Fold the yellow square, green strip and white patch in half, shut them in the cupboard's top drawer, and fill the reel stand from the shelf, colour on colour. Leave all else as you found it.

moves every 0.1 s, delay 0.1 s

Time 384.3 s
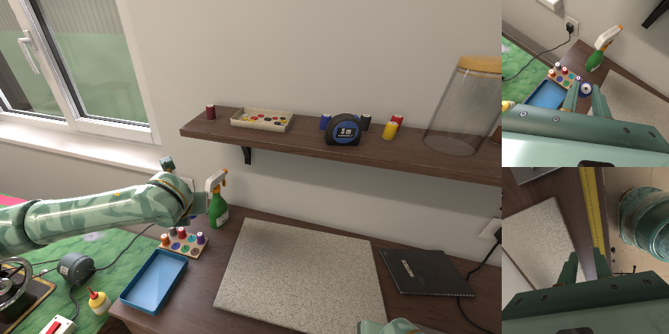C534 R550637283507597524470525408029e549621208 L460605354495574567600500508023e393570301 E518534

L483525505500494500500
L483524505501494500500
L483525506501495500500
L483525506500495500500
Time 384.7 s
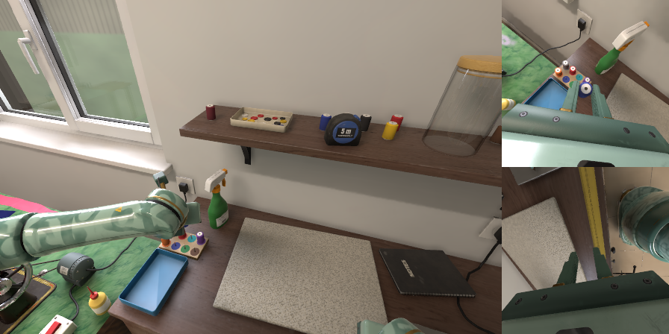C534 R550637283507597524470525408029e549621208 L453616357489574566599499517023e390572298 E518534

L483525505500494500500
L483525505500494500500
L484525506500495500500
L484524506500495500500
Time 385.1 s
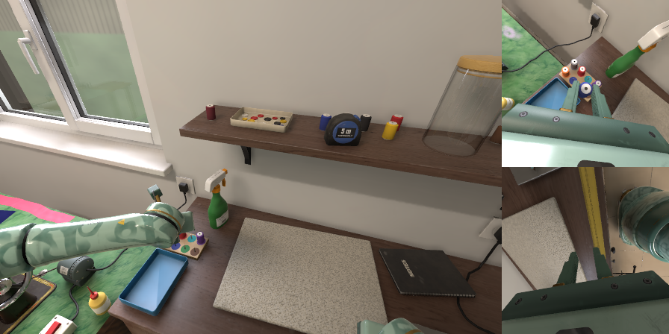C534 R550637283507597524470525408029e549621208 L445628360483574565597499525023e389574295 E518534

L485525504500495500500
L487526503500496500500
L492524502500497500500
L496521501
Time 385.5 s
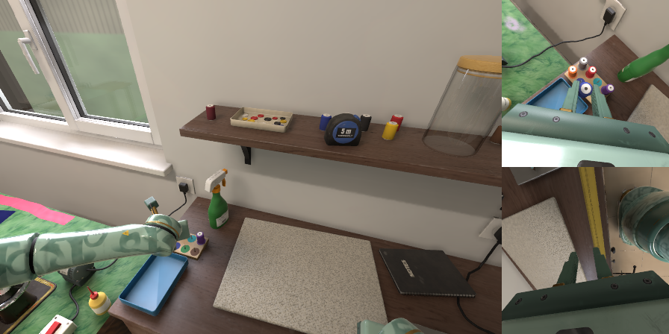C534 R550637283507597524470525408029e549621208 L439639362479574563595500532023e390577294 E518534

L499515500
L499509500
L500504500
hold
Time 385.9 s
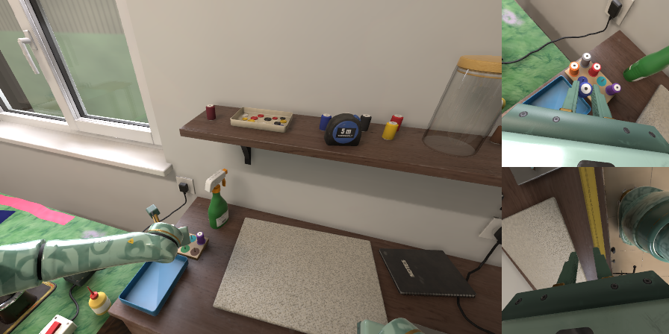C534 R550637283507597524470525408029e549621208 L439645362479574563594499533023e391580293 E518534

hold
hold
L499499502
L497499506501500500500
L496499510
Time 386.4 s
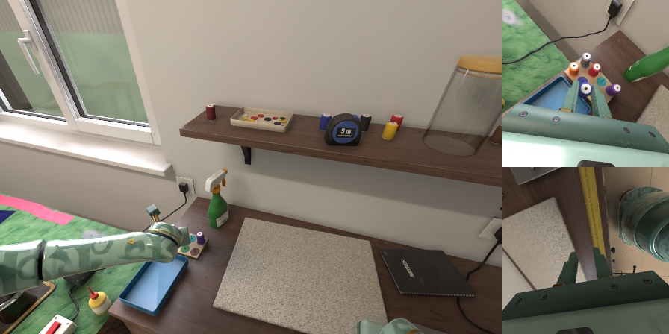C534 R550637283507597524470525408029e549621208 L439645363479574563595499533023e391580293 E518534

L496500511
L495500512500500501500
L495500512
L496500511
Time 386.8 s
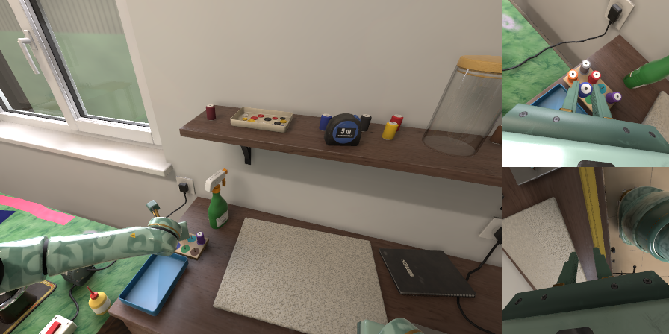C534 R550637283507597524470525408029e549621208 L437645368478574564595500533023e392580294 E518534

L496502510
L497506506
L499510502
L500510500
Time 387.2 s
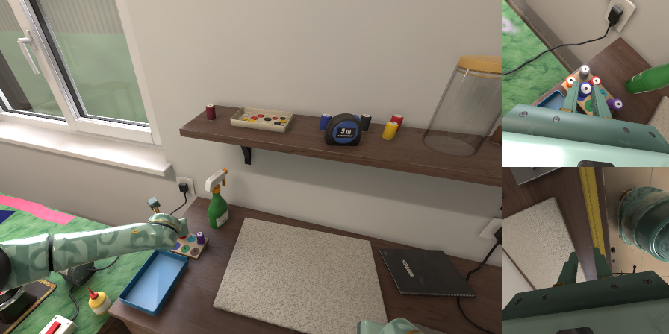C534 R550637283507597524470525408029e549621208 L435647371478574564594500533023e393580295 E518534

L500508499
L500504499
hold
hold
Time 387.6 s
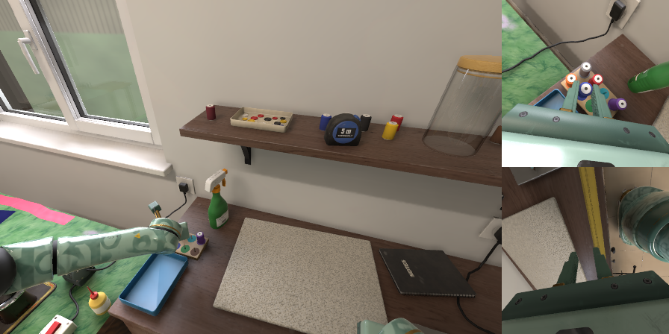C534 R550637283507597524470525408029e549621208 L435650371478574564595500533023e394581295 E518534

hold
L500500500
L500501500
L500502500
L500503500500499500500
L500504500
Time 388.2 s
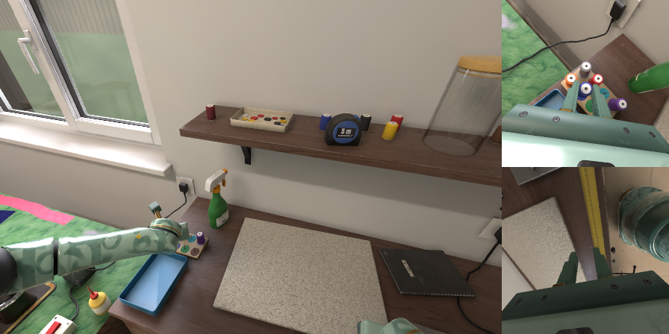C534 R550637283507597524470525408029e549621208 L435651372478574564594500533023e395582295 E518534

L500504500
L500504499
L500504499
L500504500
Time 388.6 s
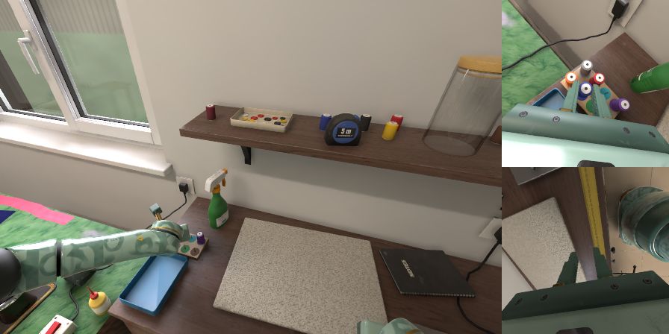C534 R550637283507597524470525408029e549621208 L435653371477574564594500534023e396583295 E518534

L500503500
L500503500
L500504499
L500504499
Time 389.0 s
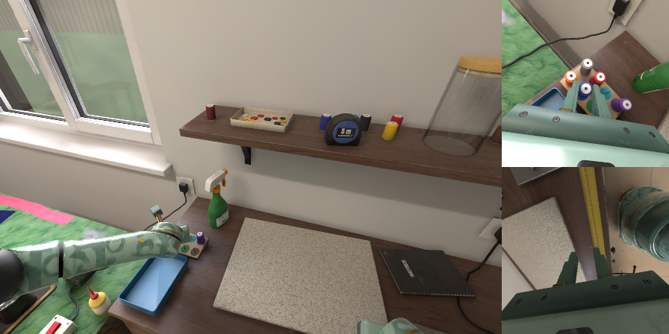C534 R550637283507597524470525408029e549621208 L435655372477574564594500534023e396583295 E518534

L500504500
L500503500
hold
L500500499
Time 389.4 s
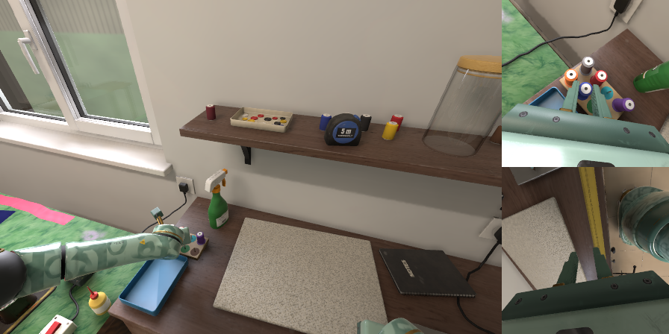C534 R550637283507597524470525408029e549621208 L435657372477574564594500534023e397584295 E518534

hold
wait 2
L500500500501500500510
L500500500501500500508
hold
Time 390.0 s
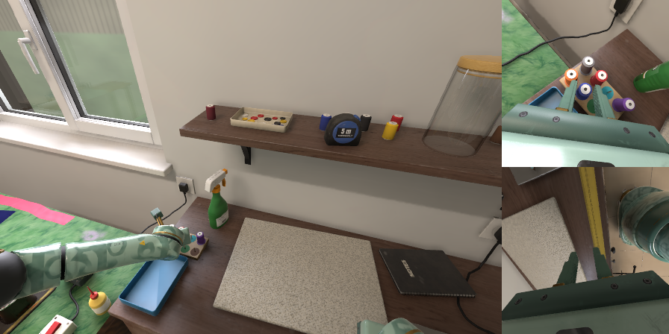C534 R550637283507597524470525408029e549621208 L435657372477573564594500534033e397584295 E518534

hold
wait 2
L501497499
L501493497
L502488494
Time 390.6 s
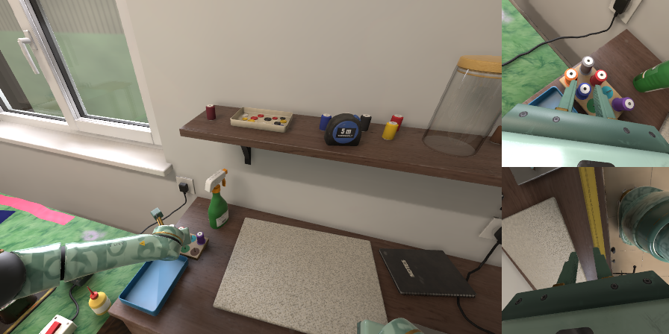C534 R550637283507597524470525408029e549621208 L436656371477573564594500534031e397584295 E518534

L503484491
L504480489500500500503
L505475488
L504479490
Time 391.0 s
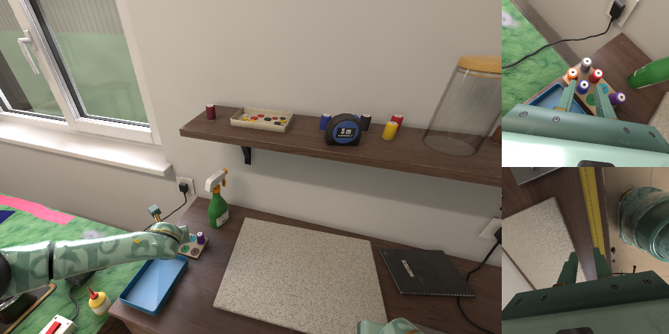C534 R550637283507597524470525408029e549621208 L437648367478573564594500533034e394582294 E518534

L502490495
hold
L500500500
hold
hold
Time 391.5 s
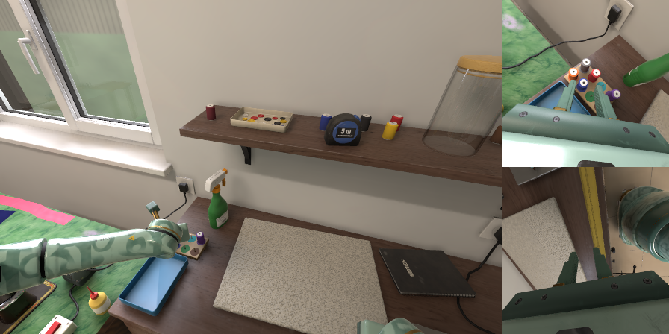C534 R550637283507597524470525408029e549621208 L437644365477573564594500533034e392580294 E518534

hold
R502498500500499499500 L501499499
R505496501501497498500 L501498498
R509493502502495497500 L501498496499501500500
R513491503502492496500 L502497495499502500500
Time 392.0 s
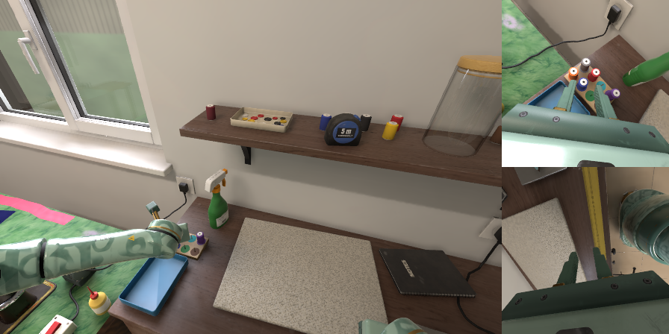C534 R551636284508596525474527407029e550621208 L438644365478573564594500533034e391580293 E518534

R517489504502490494500 L503496494500502500500
R519487505503490494500 L503496493500502500500
R519486505503489494500 L502496493500502500500
R519486504503489493500 L503496492500502500500
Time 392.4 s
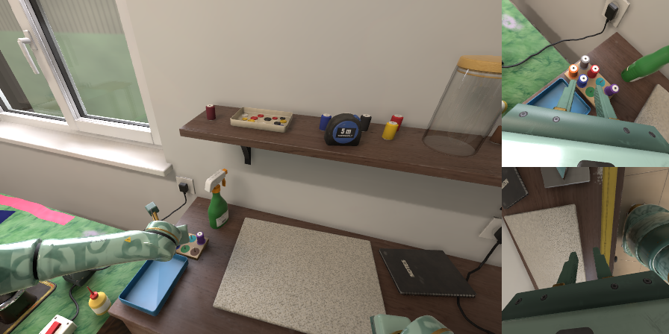C534 R558631286512594530490532406029e558622210 L439642362480574564595500530034e390579293 E518534

R519486504503489494500 L503496492500502500500
R520486505503489494500 L503496492
R519486505503489494500 L502496493500502500500
R518486505503489493500 L503495493
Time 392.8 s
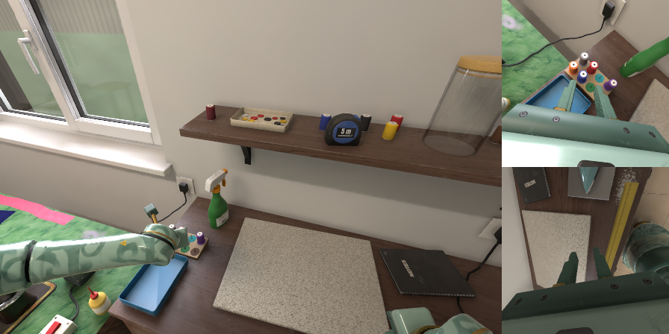C534 R567624288516592537509536407029e567621212 L440641359482574565596500528034e389578292 E518534

R519485505503489493500 L503496493499502500500
R519485505503489494500 L503496492499502500500
R519486505503489494500 L503496492500502500500
R518486505503489494500 L503496493500502500500
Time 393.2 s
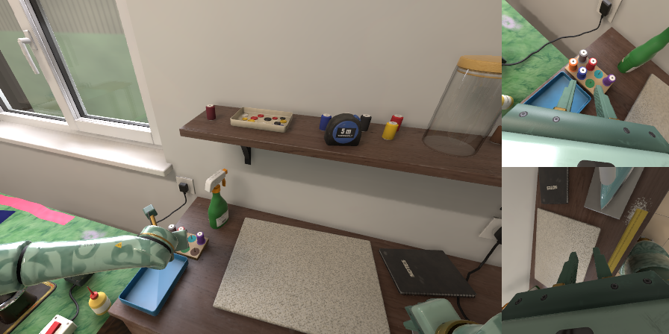C534 R575618290518588544528538412029e574619214 L441639355484574565597500524034e387577291 E518534

R519485505503489493500e515496501 L503496493500502500500
R519485505503489493500e514496501 L503495493500502500500
R519485505503489494500e513496501 L503495493500502500500
R519483505503490494500e515495503 L503496492500502500500
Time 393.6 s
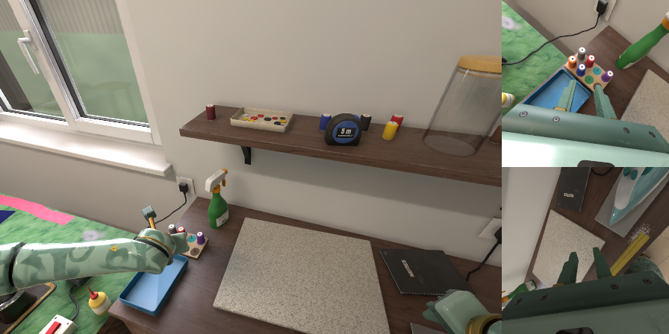C534 R583612292519584550547537420029e581618214 L443637352486574566598500521034e386576290 E518534

R519480505502490493500e521491506 L503497492500502500500
R519477505501491493500e527487510 L503497493500502500500
R519474505501492494500e531483512 L504497493499502500500
R519471506500492494500 L504497492499503500500
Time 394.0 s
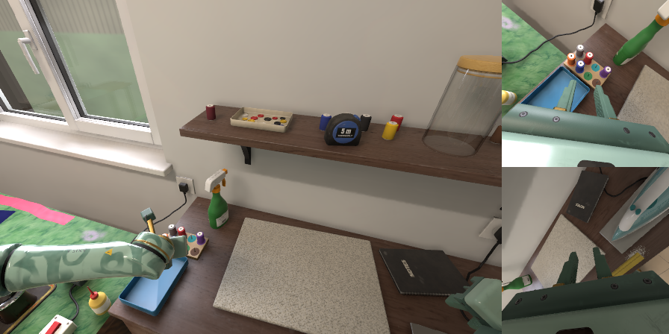C534 R591603294520581555561534428029e590614217 L444636349488574566598500518034e385575289 E518534

R520470506500492494500 L504497493500503500500
R520470505500492494500 L504498493500503500500
R519470505500492494500 L504498493500502500500
R519470505500492494500 L505498492500502500500
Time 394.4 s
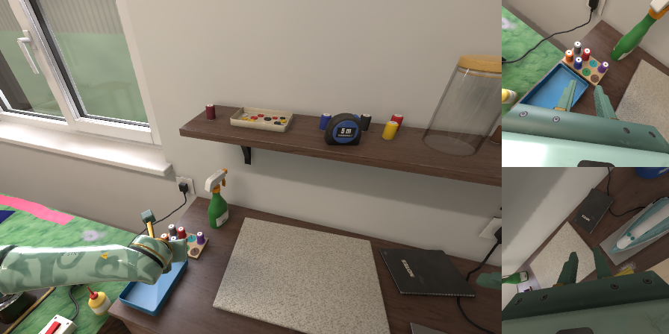C534 R600590297520579557572527437029e604604222 L446634346491575566599500514034e384574289 E518534

R519469505500492494500 L505499492500503500500
R519470505499493494500 L505499493500503500500
R519469506500493493500 L505499493500503500500
R519469506500492493500 L505499493500503500500
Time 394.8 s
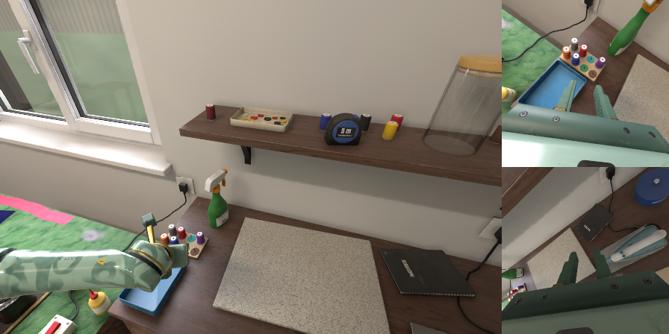C534 R608576299521578559581519445029e614593227 L448634343493575566599500510034e384574288 E518534

R519470505500492494500 L505499493500503500500
R519470505500492494500 L506499493500503500500
R519470505500492494500 L506500493500503500500
R519470506500492494500 L505500492500504500500
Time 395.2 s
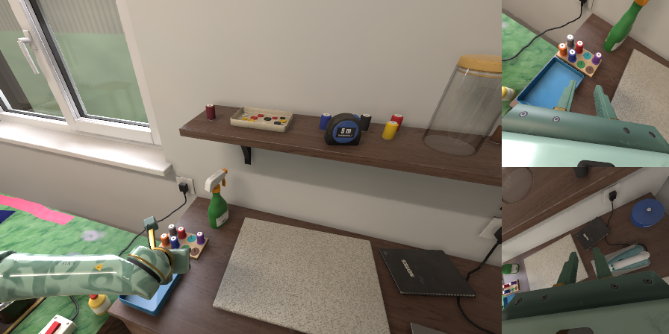C534 R616563301521576561589510456029e620582230 L450634340496574567600500506034e383575288 E518534

R519471506500493494500 L505500492500504500500
R520472506501494494503 L506500493500503500500
R523476507501496495500 L506500493500503500500
R526481509500498496500 L506499493500503500500
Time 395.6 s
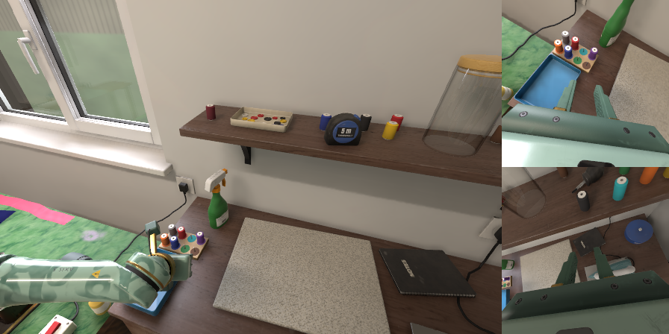C534 R625551304522575563594502465032e624573234 L453634337500574567600500501034e383575287 E518534

R529486511500501498500 L506499493500503500500
R531489513501504499505e495494516 L506500493500503500500
R532491513501505499500e493495518 L505500493500504500500
R532492513500505500500e494493517 L505500492500504500500
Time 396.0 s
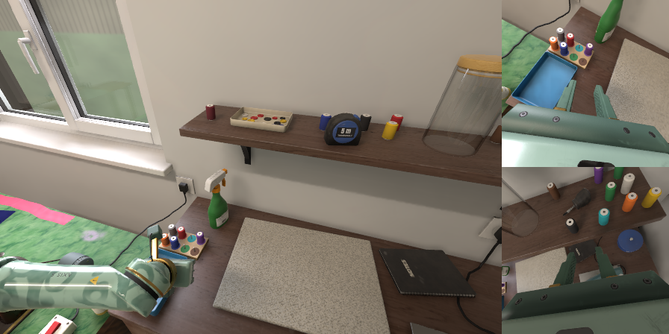C534 R638545309525574562593500463037e623568239 L455634334503574567600500496034e384576287 E518534

R531494513500505500500e492493519 L506500492500503500500
R528497513501505499503e490496520 L506500493500503500500
R522502513501504499500e488500519 L505500494500503500500
R517506512501503499500e487503518 L504500494500503500500
